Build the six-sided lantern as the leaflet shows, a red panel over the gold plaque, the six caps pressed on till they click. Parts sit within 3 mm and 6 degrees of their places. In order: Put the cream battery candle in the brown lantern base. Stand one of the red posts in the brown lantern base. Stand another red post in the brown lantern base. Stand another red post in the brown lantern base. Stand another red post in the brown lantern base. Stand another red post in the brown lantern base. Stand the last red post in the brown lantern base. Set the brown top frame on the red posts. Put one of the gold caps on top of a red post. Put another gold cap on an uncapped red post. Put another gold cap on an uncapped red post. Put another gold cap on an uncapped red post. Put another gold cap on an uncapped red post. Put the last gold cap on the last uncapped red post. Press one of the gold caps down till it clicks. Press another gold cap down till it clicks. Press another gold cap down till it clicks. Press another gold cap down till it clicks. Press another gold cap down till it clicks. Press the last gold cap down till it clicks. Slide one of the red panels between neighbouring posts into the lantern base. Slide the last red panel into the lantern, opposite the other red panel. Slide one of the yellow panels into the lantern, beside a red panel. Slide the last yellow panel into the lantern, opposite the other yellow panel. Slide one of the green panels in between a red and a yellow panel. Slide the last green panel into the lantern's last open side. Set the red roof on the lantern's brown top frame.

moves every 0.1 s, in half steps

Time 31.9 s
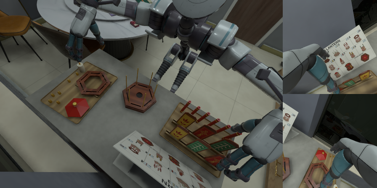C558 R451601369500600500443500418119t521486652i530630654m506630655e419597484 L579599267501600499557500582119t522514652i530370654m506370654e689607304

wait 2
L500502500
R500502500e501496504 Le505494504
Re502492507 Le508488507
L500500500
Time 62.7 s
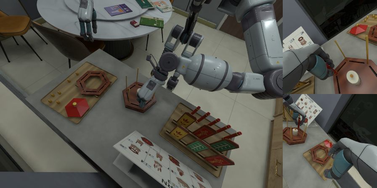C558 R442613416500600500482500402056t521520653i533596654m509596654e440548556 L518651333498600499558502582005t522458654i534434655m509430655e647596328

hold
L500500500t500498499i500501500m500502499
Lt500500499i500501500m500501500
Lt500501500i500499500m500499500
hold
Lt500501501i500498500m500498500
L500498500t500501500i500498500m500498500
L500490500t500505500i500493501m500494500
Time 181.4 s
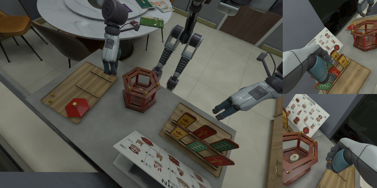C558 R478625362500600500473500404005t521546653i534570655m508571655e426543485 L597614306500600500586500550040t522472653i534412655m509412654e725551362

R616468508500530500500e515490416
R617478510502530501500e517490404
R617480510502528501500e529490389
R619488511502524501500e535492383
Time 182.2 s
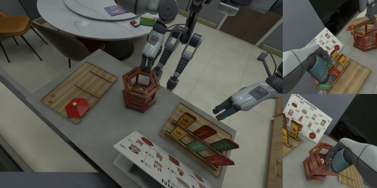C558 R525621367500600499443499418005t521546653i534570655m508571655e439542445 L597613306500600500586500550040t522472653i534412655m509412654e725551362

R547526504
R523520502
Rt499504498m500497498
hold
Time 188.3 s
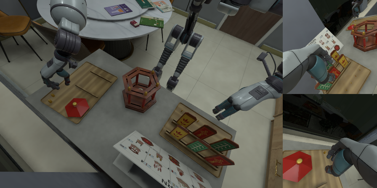C558 R405649351500600501408501461028t521534653i534582654m509582655e429556471 L597613306500600500586500550040t522472653i534412655m509412654e725551362

R397554484497512501500e510532465
R412556485e512530462
R427552489499504502500e512528466
R454542492
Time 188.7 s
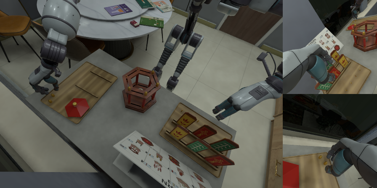C558 R388660348501600501406501466028t521534653i534582654m509582655e431562464 L597613306500600500586500550040t522472653i534412655m509412654e725551362

R472528494
R491514495
hold
hold
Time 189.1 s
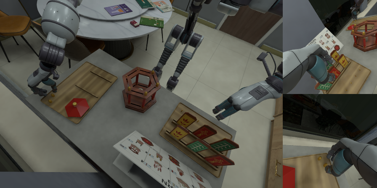C558 R385663348500600501406500466028t521534653i534582654m509582655e432564462 L597613306500600500587500550040t522472653i534412655m509412654e725551362

hold
hold
R500508500t500504500i500497500m500496500
R503516499t500505500i500496500m500495500
R503526499t500505500i500496500m500495500
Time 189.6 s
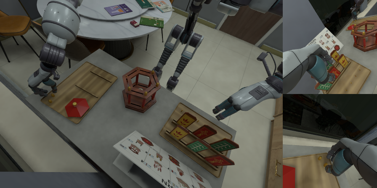C558 R385664348500600501406500466023t522536653i534580654m509580655e432565462 L597613306500600500587500550040t522472653i534412655m509412654e725551362

R501530496t500505500i500495500m500495500
R501530498t500504500i500496500m500495500
R503524499t500504500i500495500m500495500
Rt500504500i500495500m500495500
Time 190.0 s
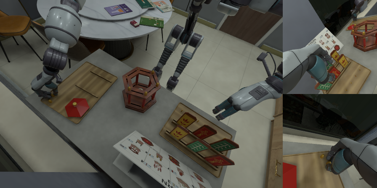C558 R386670347500600501406500466012t522542653i534575654m509574655e433568461 L597613306500600500586500550040t522472653i534412655m509412654e725551362

R500504500t500504500i500495500m500495500
Rt500505500i500495500m500495500
Rt499500500i500495500m500499500
Rt499502499i499499500m500498499
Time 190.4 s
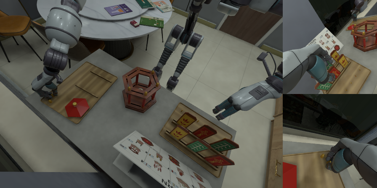C558 R386670347500600500406500466006t522544654i534570655m509570655e433569460 L597613306500600500587500550040t522472653i534412655m509412654e725551362

Rt500505498i499499499m500497498
Rt501508498i499499499m500496498
R500494500t501507498
R500484500
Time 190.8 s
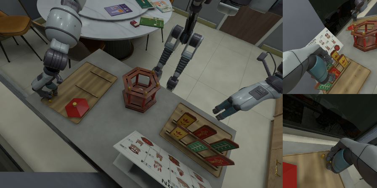C558 R386670347500600501406500466005t522545653i534570655m509570655e433569461 L597613306500600500586500550040t522472653i534412655m509412654e725551362

R510472501t500505499e494478511
R530464504500498500500e491472518
R557454506500494500500e488466528
R578450509500492500500e487466538
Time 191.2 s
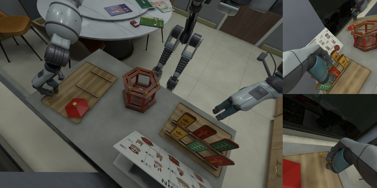C558 R390665348500600500406500465005t522544654i534570655m509570655e431564464 L597613306500600500587500550040t522472653i534412655m509412654e725550362

R592448510500488500500t500507498i499497499e487466538
R598448512501484498500e487468536
R600448510501482498500e489468532
R602450511503482499500t500507498m500496498e492472529
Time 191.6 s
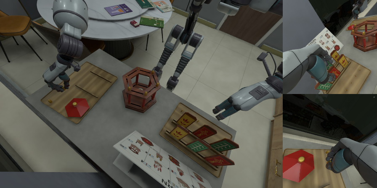C558 R410652350499600499410499456005t522545653i533570655m509570655e429557472 L597613306500600500587500550040t522472653i534412655m509412654e725551362

R603452509503480499500e494474523
R603448509503478497500e494472521
R604454512503478497500e496476518
R604454512501478498500e497476514
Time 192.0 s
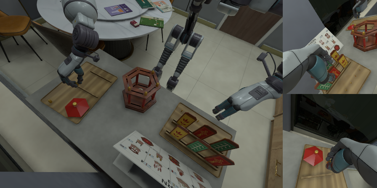C558 R431643352499600500418499443005t522545653i533570655m509570655e428552476 L597613306500600500587500550040t522472653i534412655m509412654e725551362

R603454509501476498500e499474510
R605458510503476499500e499478504
R605458510503478499500e501480498
R607458511501478498500e502480494
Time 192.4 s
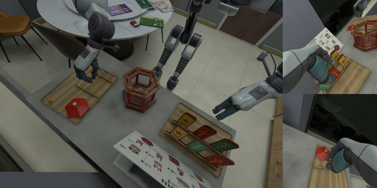C558 R451634355499600500427499431005t522545653i533570655m509570655e427548477 L597613306500600500587500550040t522472653i534412655m509412654e725551362

R607460511501480496500e501480490
R609464511503480499500e502482482
R609466509503482499500e506482470
R609468509501484498500e510482465
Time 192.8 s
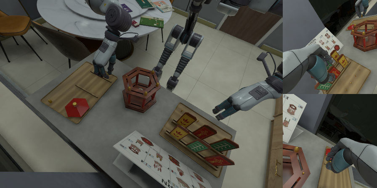C558 R472626357499600500438499422005t522545653i533570655m509570655e428544474 L597613306500600500587500550040t522472653i534412655m509412654e725551362

R603478509501488498500e513488458
R590488509e511494457
R570500506503496499500
R545506504
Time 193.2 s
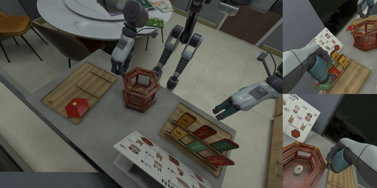C558 R489623359499600500442499419005t522545653i533570655m509570655e430543466 L597613306500600500586500550040t522472653i534412655m509412654e725551362

R523506502
R508504503500500500500
hold
R500500500
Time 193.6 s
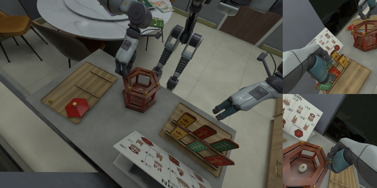C558 R494624360499600500442500418005t522545653i533570655m509570655e431543464 L597613306500600500587500550040t522472653i534412655m509412654e725551362

hold
hold
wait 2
R500500500501500498500
R501502498501500496500
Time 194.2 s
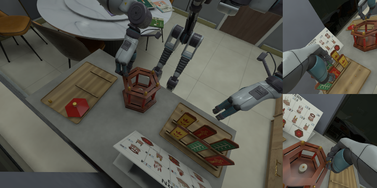C558 R494624360500600501442501418005t522545653i533570655m509570655e431544464 L597613306500600500587500550040t522472653i534412655m509412654e725551362

R501504498502500494500
hold
R500508500499500497500
R502514501
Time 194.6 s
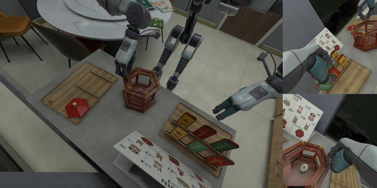C558 R494625359503600501442502418005t522545653i533570655m509570655e431544464 L597613306500600500587500550040t522472653i534412655m509412654e725551362

R501520503
R500518500
R498512499
hold
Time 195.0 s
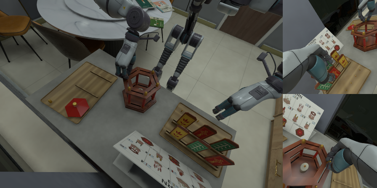C558 R494628359503600501442502418005t522545653i533570655m509570654e431547464 L597613306500600500586500550040t522472653i534412655m509412654e725551362

hold
hold
hold
R500500500t500504499i500499500m500498500
Rt500501500i500500501m500499500
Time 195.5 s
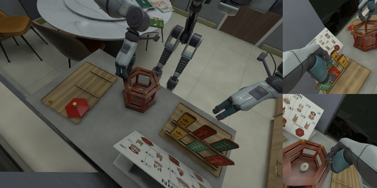C558 R494628359503600501442502418005t522545653i534570655m509570655e430547464 L597613306500600500586500550040t522472653i534412655m509412654e725551362

Rt500499500i500501500m500501500
Rt500499500
Rt500499499i500501499m500501499
R500498500t500499500i500502500m500502500
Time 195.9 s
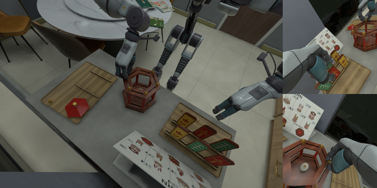C558 R494628359503600501442502418008t522543653i534571655m509571654e430547464 L597613306500600500587500550040t522472653i534412655m509412654e725551362

R500490500t500495500i500506500m500506500e503488497
R500480500t500492500i500510500m500511500
R498464499t500491500i500510500m500510500
R490458499t500494500i500506500
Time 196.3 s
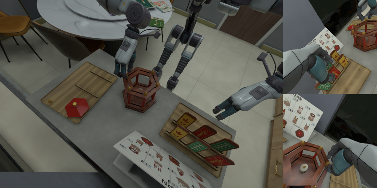C558 R494623359503600501442502418026t522535653i534581655m509581654e431544465 L597613306500600500587500550040t522472653i534412655m509412654e725550362

R469464493
R445482489e494486528
R419502484e491494537
R402514482e490504541
